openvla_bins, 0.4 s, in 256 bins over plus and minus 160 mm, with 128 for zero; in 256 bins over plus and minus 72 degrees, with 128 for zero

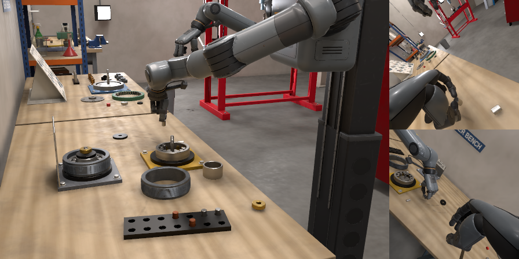R -32 -279 1631, -1 95 31, -89 14 -44, 17, tips 17 30 124, 25 63 125, 6 63 125, -13 40 67. L -119 -32 1463, -1 95 30, 12 30 -95, 1, tips 17 -32 108, 25 -55 110, 6 -44 68, -13 -41 61. Camera 492, 0 -95 -30

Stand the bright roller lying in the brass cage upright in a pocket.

128 128 128 128 128 128 44 128 128 128 128 128 128 128 128 128 128 128 128 135 121 93 128 155 136 0 128 128 128 128 128 128 128 128 128 128 128 128
